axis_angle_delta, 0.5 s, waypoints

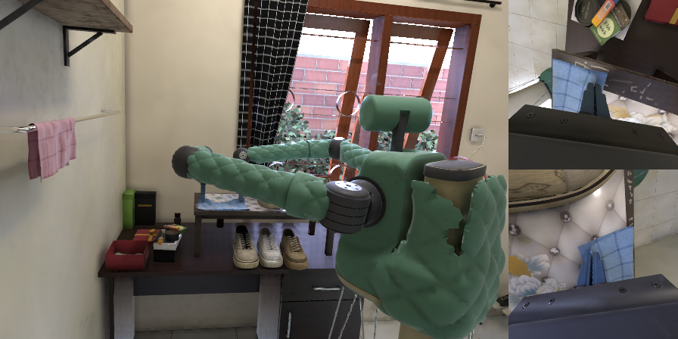R 813 -2 986, -23 15 -96, -81 52 27, 2. L 916 151 987, -23 14 -96, 80 -53 -27, 2. Base. Camera -454 1101 1457, 72 -67 -19, -67 -74 6

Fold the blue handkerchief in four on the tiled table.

right position: 0.5 -0.4 -0.8; rotation: 0.53 0.81 -0.26 1.9; gripper: 2.0
left position: 0.6 -0.3 -0.9; rotation: 0.69 0.72 0.00 2.2; gripper: 2.0
base: 0.0 0.0 0.0
